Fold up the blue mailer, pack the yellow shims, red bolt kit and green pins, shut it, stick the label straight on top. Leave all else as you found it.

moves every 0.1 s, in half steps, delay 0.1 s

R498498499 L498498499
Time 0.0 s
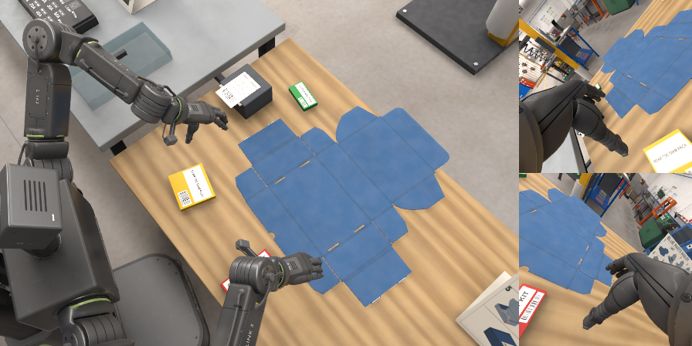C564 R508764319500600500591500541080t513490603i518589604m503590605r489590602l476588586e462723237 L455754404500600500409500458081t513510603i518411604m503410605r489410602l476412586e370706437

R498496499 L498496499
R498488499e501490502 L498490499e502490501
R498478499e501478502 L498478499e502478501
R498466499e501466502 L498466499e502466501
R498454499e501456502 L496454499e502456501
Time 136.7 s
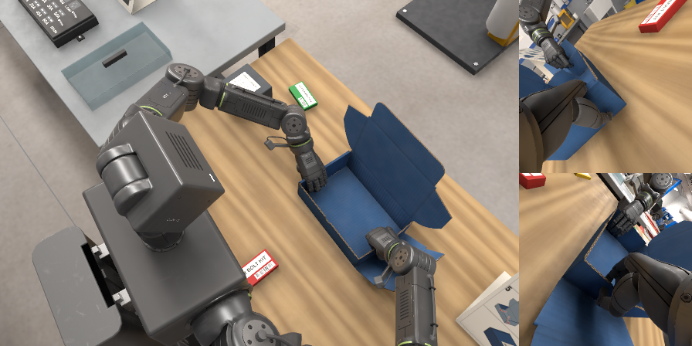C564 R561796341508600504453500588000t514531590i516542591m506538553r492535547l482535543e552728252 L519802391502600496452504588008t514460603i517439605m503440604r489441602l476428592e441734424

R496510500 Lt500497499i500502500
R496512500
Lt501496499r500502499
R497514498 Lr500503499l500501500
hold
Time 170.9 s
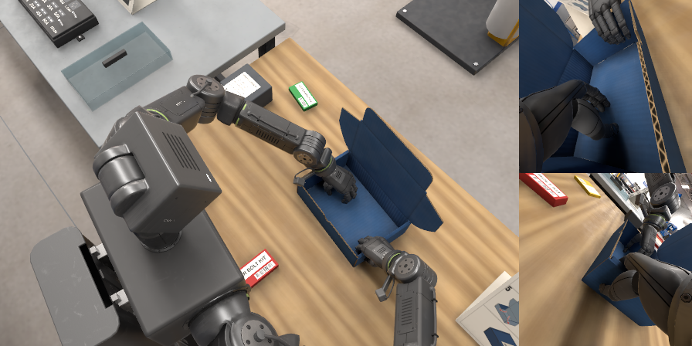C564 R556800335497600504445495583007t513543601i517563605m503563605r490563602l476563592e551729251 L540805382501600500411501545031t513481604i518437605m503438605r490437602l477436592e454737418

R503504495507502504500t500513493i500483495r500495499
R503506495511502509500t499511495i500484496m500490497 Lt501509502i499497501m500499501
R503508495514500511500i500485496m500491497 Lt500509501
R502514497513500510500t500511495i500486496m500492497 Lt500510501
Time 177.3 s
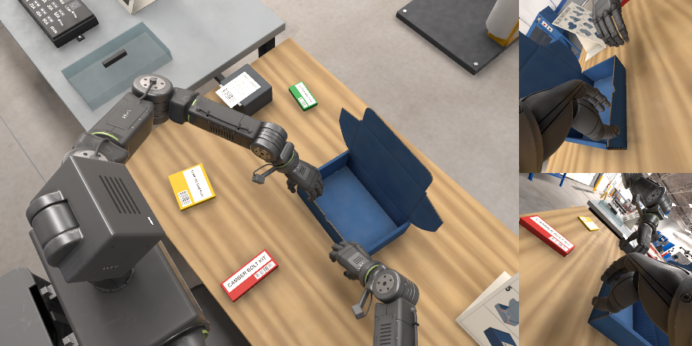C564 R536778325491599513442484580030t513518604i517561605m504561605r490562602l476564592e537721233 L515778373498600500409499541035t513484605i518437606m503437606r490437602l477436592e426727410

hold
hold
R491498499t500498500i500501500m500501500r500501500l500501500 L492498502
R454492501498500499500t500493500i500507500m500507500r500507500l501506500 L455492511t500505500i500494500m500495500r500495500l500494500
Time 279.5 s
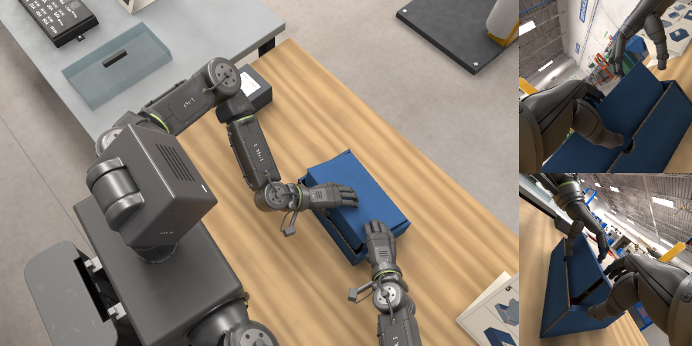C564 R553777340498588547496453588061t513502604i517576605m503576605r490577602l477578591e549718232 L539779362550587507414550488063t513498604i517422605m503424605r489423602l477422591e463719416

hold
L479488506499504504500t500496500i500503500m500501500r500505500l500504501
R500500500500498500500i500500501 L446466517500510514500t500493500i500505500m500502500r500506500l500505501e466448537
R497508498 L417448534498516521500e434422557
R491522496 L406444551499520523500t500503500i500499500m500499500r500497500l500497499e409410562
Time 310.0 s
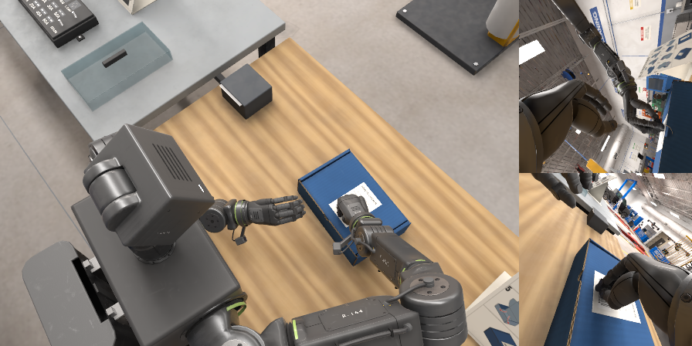C564 R540786362495598520475479595000t510534601i519537604m503542605r490542602l477544592e559692284 L511767357591523535462578550018t513476604i518445605m503445605r490445602l477443592e397757386

Rt502506498i500498499m500498499
Rt504519491i499490495m501494497
Rt506530483i498484491m501490495
Ri499486492 Lt500502500i500499500m500499500r500499500l500499500
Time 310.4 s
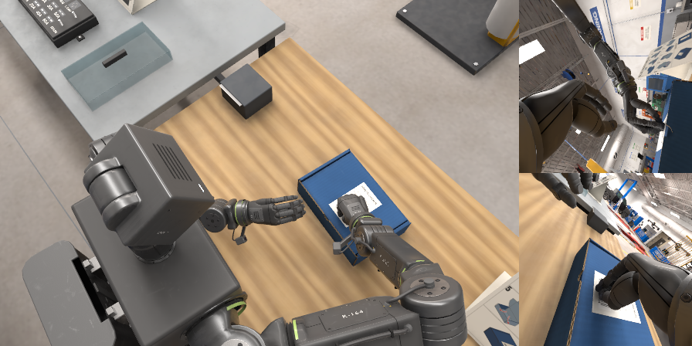C564 R540786362495598520475479595000t510535600i517537604m503541604r490542602l477544592e560692284 L511767357591523535462578550018t513476604i518445605m503445605r490445602l477443592e397757386

R501484488t507520489i501491495m500495497r499504501l499503501e503490485 L489490512t500507500i500493500m500493500r500493500l500493500
R501448477t504498501i501508502m499511501r499515502l497514503e507468461 L474476536t500512500i500488500m500488500r500490500l500489500
R508422452t503473505i502535505m499525501r499529501l499525501e509450425 L461464558t500516500i500484500m500485500r500485500l500484500
R511418418t503468505i501538503m500527501r500524500l502523500e510456380 L453456567t500514500i500486500m500486500r500488500l500486499
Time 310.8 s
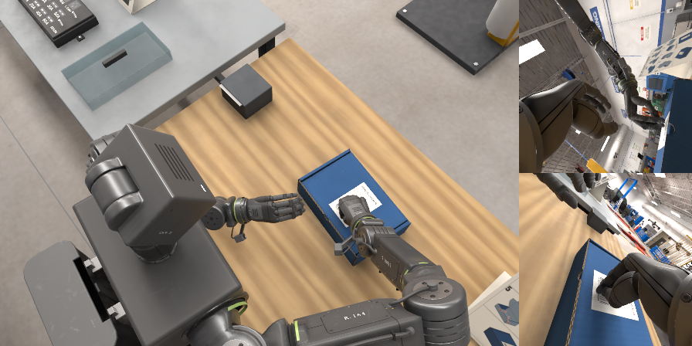C564 R541784360495598519475480595000t509539599i517535603m504545605r489546603l476548593e560690282 L510766359591523535461577550029t513481604i518440605m503440606r490440602l477437592e395755388

R515430390t503469504i501530501m500518500r501514499l502516498 L451454571r500490500l500492499
R518440375i500514498m500511499r501509498l502508498 L451454571
R520444372l501506498 L463464555l500499500
R523444371 L479480532
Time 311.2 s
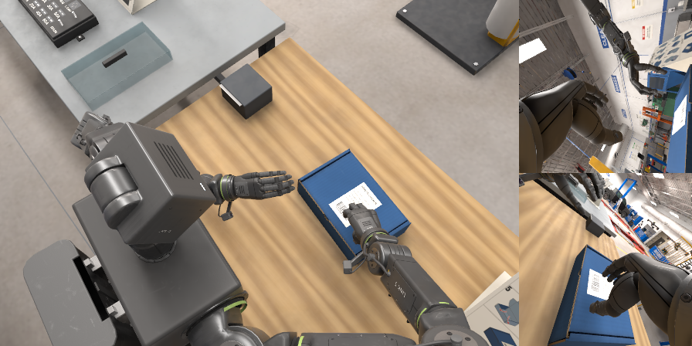C564 R544771344495598520475480595052t512507605i518572606m503570606r489570603l477571593e561685258 L502759372591523534462577550056t513495604i518426605m503426606r490426602l477424591e388742398

R522444373e433544316 L491492513
R522444373e418540335
R516456396
R509474436
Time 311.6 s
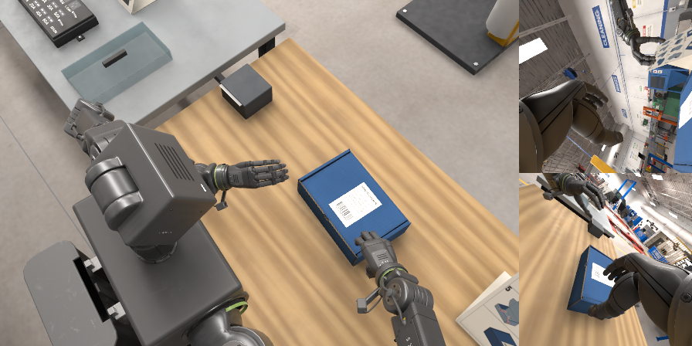C564 R548761323495598520475480595057t512504604i518574605m503574605r490575602l478575592e551692227 L499756376591523534462577550057t513495604i518426605m503426605r490426602l477423591e386737402

R503488473499500502500
hold
hold
R498500499
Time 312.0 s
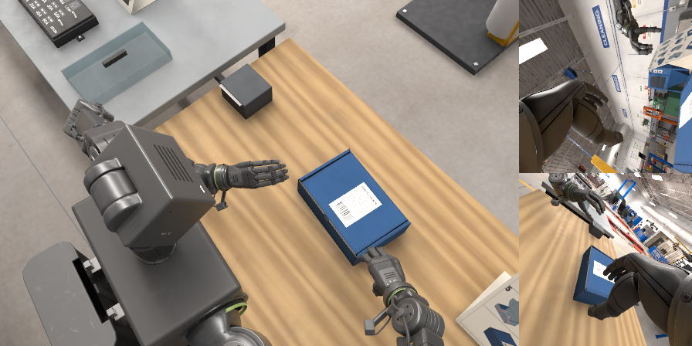C564 R550758315495598520476480595057t512504604i518574605m503574605r490575602l478575592e545693218 L499756376591523535462577550057t513495604i518426605m503426605r490426602l477424591e386738402

hold
hold
R499500497 L497498498
hold
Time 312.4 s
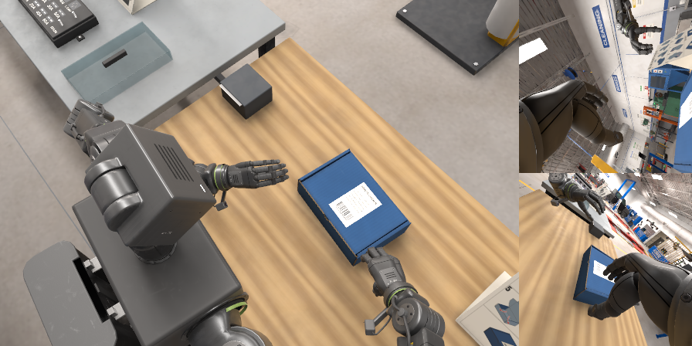C564 R550758315494598520476480595057t512504604i518574605m503574605r490575602l478575592e545693218 L499756376591523535462577550057t513495604i518426605m503426605r490426602l477424591e386738402

L496498499
hold
hold
hold
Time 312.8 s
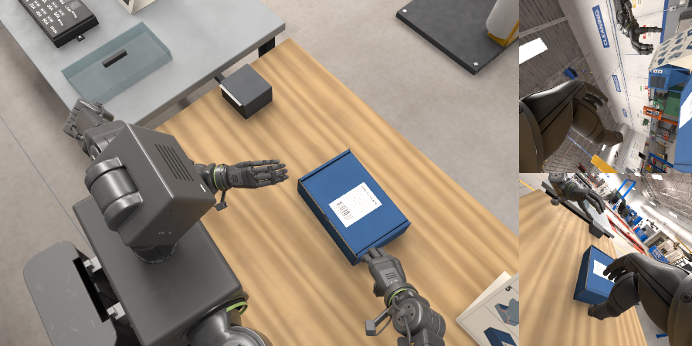C564 R550758315494598520476480595057t512504604i518574605m503574605r490575602l478575592e545693218 L499756376591523535462577550057t513495604i518426605m503426605r490426602l477424591e386737402

hold
hold
hold
hold
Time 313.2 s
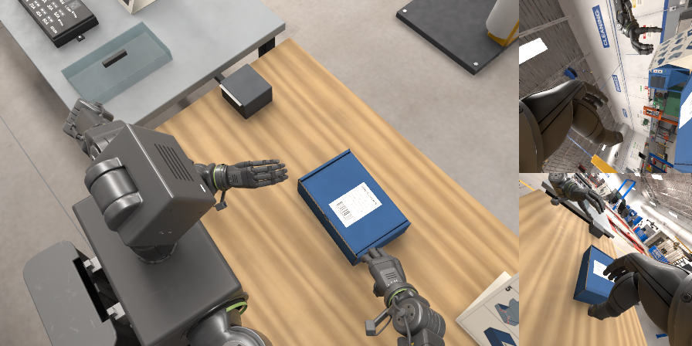C564 R550758315494598520476480595057t512504604i518574605m503574605r490575602l478575592e545693218 L499756376591523535462577550057t513495604i518426605m503426605r490426602l477424591e386737402

hold
hold
hold
hold
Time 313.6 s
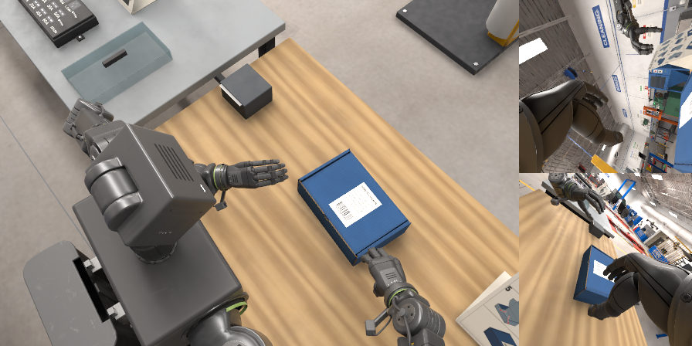C564 R550758315494598520476480595057t512504604i518574605m503574605r490575602l478575592e545693218 L499756376591523535462577550057t513495604i518426605m503426605r490426602l477424591e386737402

done
